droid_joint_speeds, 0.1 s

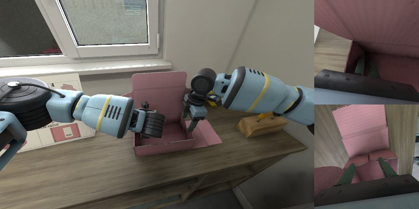R joints 127 31 -91 92 94 -86 -38, 559 -127 81, 1 7 -100, -99 -16 -2, 69. L joints 131 15 -111 105 58 -91 -82, 558 89 30, 55 32 -77, 15 -95 -29, 13. Torso joints 295. Base. Camera 232 2 447, 78 3 -63, 3 -100 0

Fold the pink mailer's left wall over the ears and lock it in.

[0.00, 0.00, 0.00, 0.00, 0.00, 0.00, 0.00, 0.36, 0.00, 0.00, 0.00, 0.00, 0.00, 0.00, 0.00, 0.87, 0.000, 0.000, 0.000, 0.00]
